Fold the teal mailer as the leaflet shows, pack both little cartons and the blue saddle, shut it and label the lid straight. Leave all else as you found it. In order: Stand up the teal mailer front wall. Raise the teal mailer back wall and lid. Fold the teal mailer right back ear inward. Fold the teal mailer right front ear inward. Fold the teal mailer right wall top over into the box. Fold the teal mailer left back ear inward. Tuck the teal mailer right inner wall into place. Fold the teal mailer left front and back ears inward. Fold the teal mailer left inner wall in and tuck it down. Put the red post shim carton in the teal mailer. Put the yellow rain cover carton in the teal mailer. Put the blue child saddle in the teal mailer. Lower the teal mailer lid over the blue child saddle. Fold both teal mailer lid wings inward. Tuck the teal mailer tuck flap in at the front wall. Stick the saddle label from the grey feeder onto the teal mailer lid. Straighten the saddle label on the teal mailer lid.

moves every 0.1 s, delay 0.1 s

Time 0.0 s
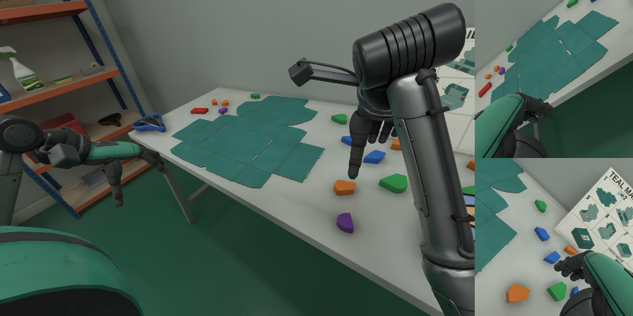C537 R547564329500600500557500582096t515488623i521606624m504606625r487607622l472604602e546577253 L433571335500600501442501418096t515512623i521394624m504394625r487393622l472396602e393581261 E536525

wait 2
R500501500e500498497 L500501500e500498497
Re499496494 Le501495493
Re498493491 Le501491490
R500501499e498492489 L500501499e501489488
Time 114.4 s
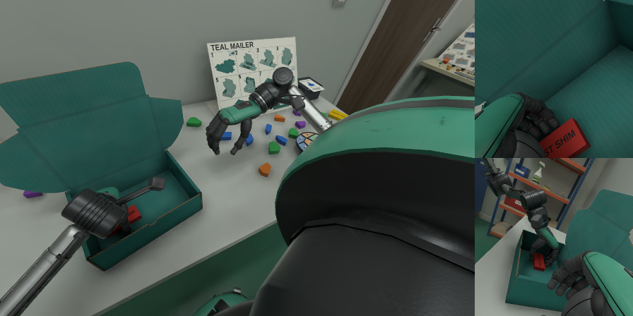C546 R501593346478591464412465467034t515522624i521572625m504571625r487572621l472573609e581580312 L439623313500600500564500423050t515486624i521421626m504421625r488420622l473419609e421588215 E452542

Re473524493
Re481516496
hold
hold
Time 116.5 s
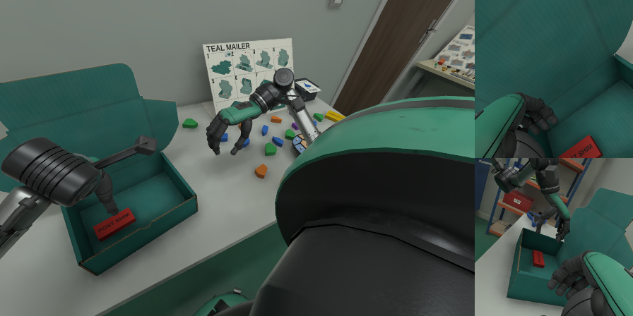C546 R501593346478591464412466468034t515522624i521572625m504571625r487572621l472573609e572590310 L441596310500600500564500423061t515491624i521415626m504415626r488415622l473413609e418579223 E452542

B489456487
B488454486
B488454485
B489456486
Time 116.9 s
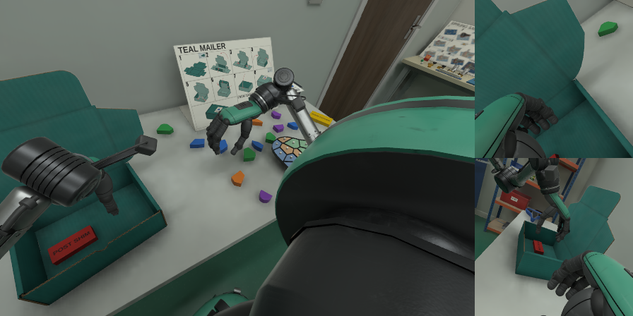C546 R501593346478591464412465468034t515522624i521572625m504571625r487572621l472573609e571590309 L441596310500600500564500423061t515491624i521415626m504415626r488415622l473413609e417579222 E452542

B490459487
B492465489
B493473491
R498499498 B496483495
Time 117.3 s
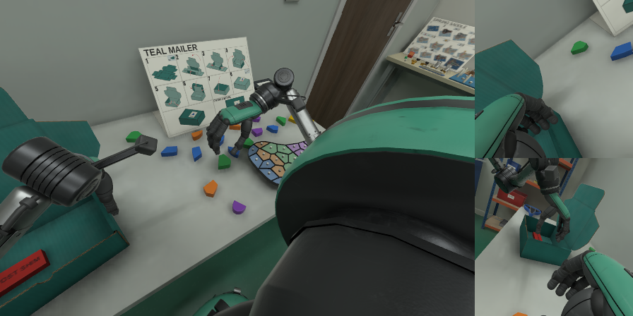C546 R500593346477591464412465468034t515522624i521572625m504571625r487572621l472573609e570590308 L441596310499600500564500423061t515491624i521415626m504415626r488415622l473413609e416579222 E452542

B498492498
hold
hold
hold
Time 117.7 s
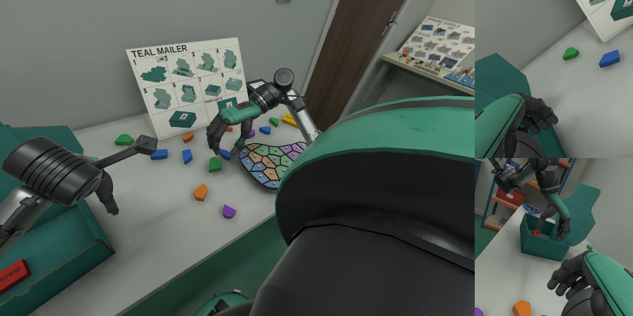C546 R500593346477591464412465468034t515522624i521572625m504571625r487572621l472573609e570590309 L441596310499600500564500423061t515491624i521415626m504415626r488415622l473413609e417579222 E452542

hold
hold
hold
hold
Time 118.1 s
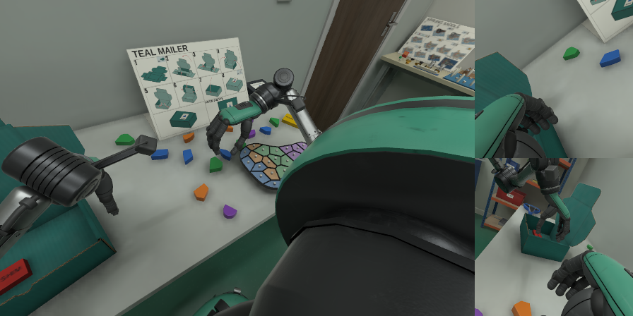C546 R500593346477591464412465468034t515522624i521572625m504571625r487572621l472573609e570590309 L441596310500600500564500423061t515491624i521415626m504415626r488415622l473413609e417579222 E452542

R513501514499512497500t500498500i500501500m500502500r500502500l500502500e517492496 L478500482
R526502529498525495500t500497500i500503500m500504500r500503500l500504500e525490491 L457501464500501500500l500499500
R533502536498530493500t500497500 L447501454
R532502536499531493500t500497500i500503500m500503500r500502500l500503500 L448500453500501500500
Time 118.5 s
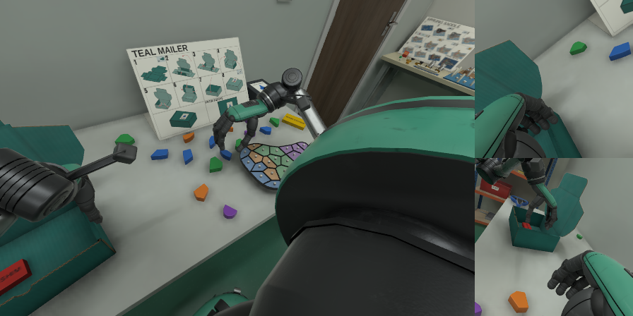C546 R506593351475591467406468484037t515521624i521573625m504573625r487574621l473575609e576587307 L433596303500600500564500423061t515491624i521415626m504415626r488414622l473413609e412580213 E452542

R532502537499531493500t500497500i500503500m500503500r500503500l500503500 L448501454500501500500
R532503537498531493500t500497500i500503500r500503500 L448501455t500501500i500499500m500499500r500499500e486483435
R532503536498531493500t500497500i500503500m500503500r500503500l500503500 L448501456499501500500
R532503536499531493500t500497500r500503500 L447500455
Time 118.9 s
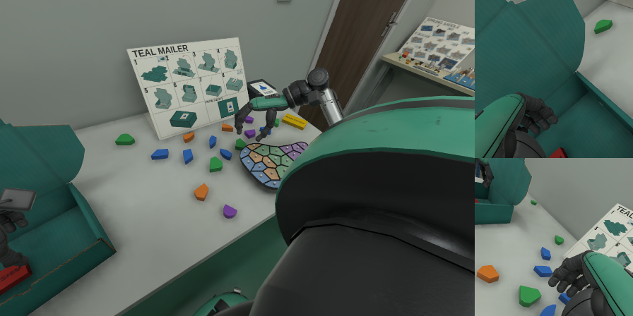C546 R519594367472593476406478526045t515517624i521577625m504577625r487577621l473579609e581586303 L411596284500600501563501422062t515491624i521415626m504415626r488414622l473412609e405576186 E452542

R532503536499531493500t500497500i500503500m500503500r500503500l500503500 L447501455500501499500
R532503537499531493500 L448501455500501500500
R532503537498531493500t501497500i500503500m500503500r500503500l500503500 L448501455500501500500
R532503537498531493500 L448501455500501500500t500501500i500499500m500499500l500499500
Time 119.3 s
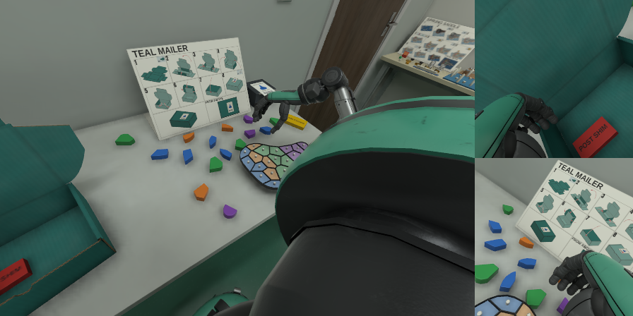C546 R530596381473595485422487561050t514514624i521580625m504580625r487580621l473582609e583585302 L392597268500600500561500421063t515492624i521414626m504414625r488414622l473412609e405564161 E452542

R531503537499531493500t500496500i500503500m500503500r500503500l500502500 L448501455500501500500
R531502538499531493500t500498500l500502500 L448501455500501500500
R530502538498531493500t500496500i500503500m500504500r500503500l500503500 L447501455500501500500
R530503537498531492500t500498500m500502500r500502500 L448501455r500499500
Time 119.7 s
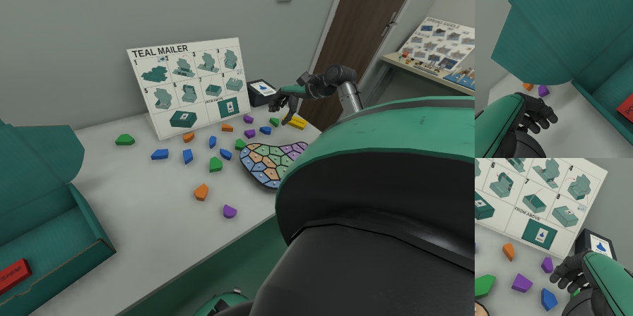C546 R545597399478597495459496591058t515510624i521583625m504583625r487584621l473586609e584582305 L368597247500600500560500420064t515493624i521414626m504414625r488414622l473411609e408547146 E452542

R530503537499531492500t500496500i500504500m500503500r500504500l500503500 L448500455500501500500
R530503538499531493500t500498500i500502500r500502500 L448501455
R530504538499531493500t500496500i500504500m500504500r500504500l500502500 L448501455500501500500
R529505538498531493500t500498500i500501500m500502500r500501500 L449502455499501500500
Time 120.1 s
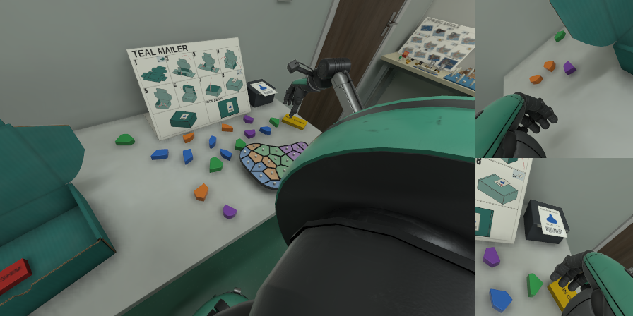C546 R556599413487599499496501600064t515507624i521587625m504586625r487587621l472590609e584577313 L348597230500600501559500419064t515493624i521414626m504414625r488413622l473411609e410538142 E452542

R528511538498531493500t500496500i500504500m500504500r500504500l500503499 L450502456
R527519535499529493500 L452505458499501500500t500501500i500499500m500499500r500499500l500499500e491524516
R520533524500520494500i500502500r500502500 L461518465
R511541512500510497500 L472528475500501501500
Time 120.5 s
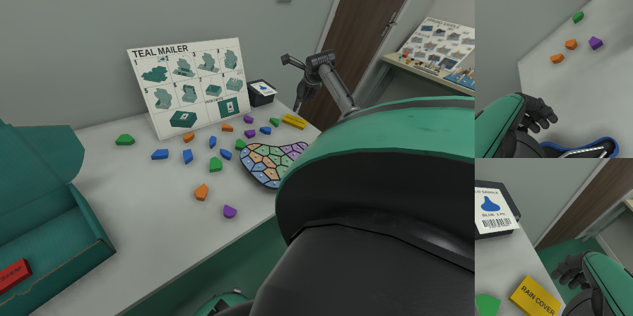C546 R570604430497600500543502590073t515503624i521591625m504591625r487591621l472593608e578567325 L324599209501600500558500418065t515493624i521413626m504413625r488413622l473411609e408545146 E452542

R503531504 L486522487
R501512501 L495508495
hold
R500501499
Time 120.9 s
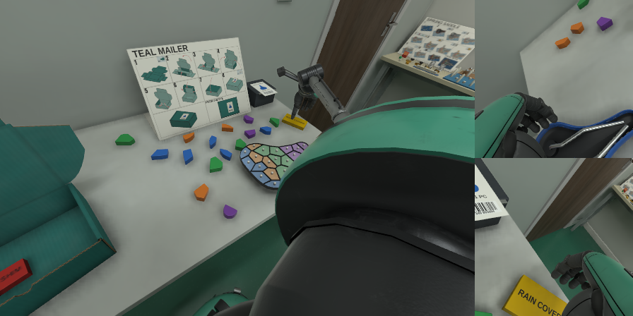C546 R573615433500600500551500586074t515502624i521591625m504591625r487592621l472593608e574568328 L317606202500600501557500418066t515493624i521413626m504413625r488412622l473411609e406552151 E452542

hold
hold
R503512503500501500500
R505523505
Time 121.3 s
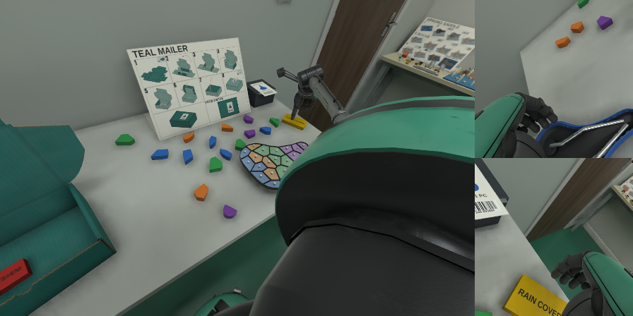C546 R573615433500600500551500586074t515502624i521591625m504591625r487592621l472593608e574568327 L317606202500600500557500418066t515493624i521413626m504413625r488412622l473411609e406552151 E452542

R504524504
R501517502
R500512500
R500509500
